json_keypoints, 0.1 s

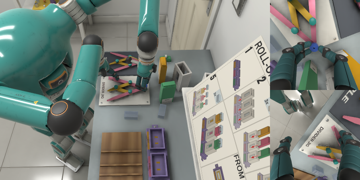R 290 91 33, 0 2 -100, 34 94 2, 126, tips 0 -75 146, 12 74 147, -12 74 146. L 452 177 43, 0 -2 -100, -5 100 -2, 17, tips 0 17 145, 12 -17 147, -12 -17 147. Base. Camera 707 -352 823, -29 50 -81, 87 49 -1
{"right": {"points": [290.1, 88.9, 153.1, 265.9, 21.9, 32.0, 314.8, 159.5, 34.2], "thumb": [0.0, -74.9, 145.6], "index": [11.5, 73.6, 146.7], "middle": [-11.5, 74.3, 146.4]}, "left": {"points": [452.4, 179.3, 162.7, 451.1, 195.5, 42.4, 453.0, 158.6, 43.1], "thumb": [0.0, 17.0, 145.2], "index": [11.5, -17.3, 146.7], "middle": [-11.5, -16.8, 146.7]}, "base": [0.0, 0.0, 0.000]}

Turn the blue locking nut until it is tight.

{"right": {"points": [290.7, 89.8, 151.7, 266.0, 21.6, 31.4, 314.8, 159.3, 32.0], "middle": [-11.5, 73.6, 146.8]}, "left": {"points": [453.7, 179.8, 162.6, 454.2, 188.6, 42.4, 451.7, 166.7, 42.8], "thumb": [0.0, 12.3, 143.4], "index": [11.5, -13.3, 145.3], "middle": [-11.5, -13.1, 145.8]}}
